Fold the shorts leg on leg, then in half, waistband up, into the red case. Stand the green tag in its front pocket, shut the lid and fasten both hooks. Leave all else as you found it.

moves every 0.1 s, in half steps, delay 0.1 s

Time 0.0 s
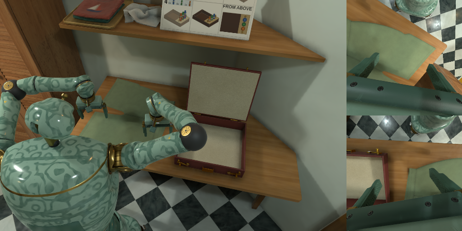C548 R489738433500600500400500494110e523661373 L407732456500600501400500493110e335678445

hold
B501500496
B505500486
R500500500 L500500500 B510500473
B514500460
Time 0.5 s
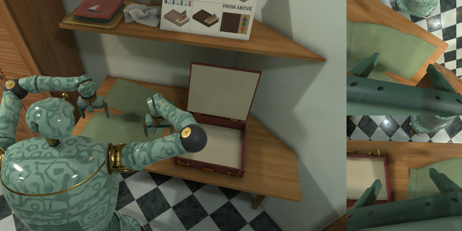C548 R491737432500600500400500497110e524661371 L410732457500600501400501496110e337678447

B517500448
B520499439
B524499431
B525499428
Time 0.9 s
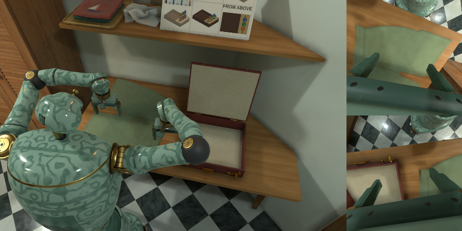C548 R505738423500600500401500516110e525661356 L430732463500600501401500515110e357678467

B526499425
B525499428
B524499431
B521499438
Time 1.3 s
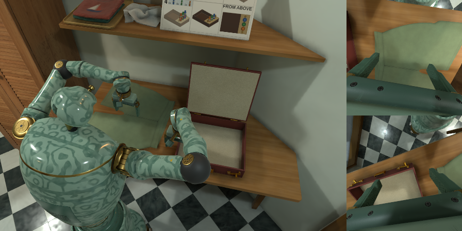C548 R518738409500600500407500537110e523661340 L453733465500600500407500536110e383678485

B518499445
B515500457
B510500470
B505500484
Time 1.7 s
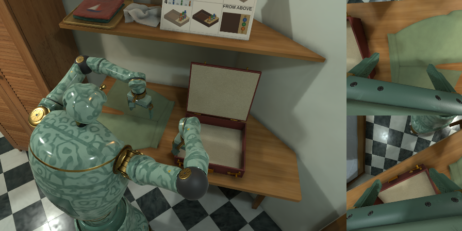C548 R524738399500600500413500550110e520661330 L468733463500600500413500549110e401678493

hold
hold
hold
hold
